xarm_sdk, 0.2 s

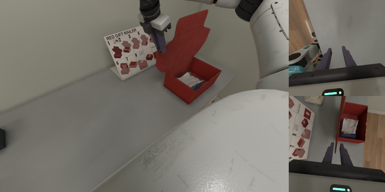R 517 -425 299, 2 -42 -91, -100 -6 0, 22. L 319 321 163, 1 -18 -98, 100 6 0, 40. Base. Head -36 50. Camera 132 -45 580, 52 -38 -77, -59 -81 0
right.set_servo_cartesian([517.1, -424.7, 299.3, 179.9, -24.9, -86.7])
right.set_gripper_position(149)
left.set_servo_cartesian([318.8, 320.9, 162.8, 179.9, 10.2, 93.2])
left.set_gripper_position(263)
base.move(0.0, 0.0, 0.0)
head.move(-35.9, 49.9)

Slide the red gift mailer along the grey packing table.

right.set_servo_cartesian([518.8, -430.9, 287.3, 180.0, -24.9, -86.6])
base.move(-0.1, 0.0, 0.0)
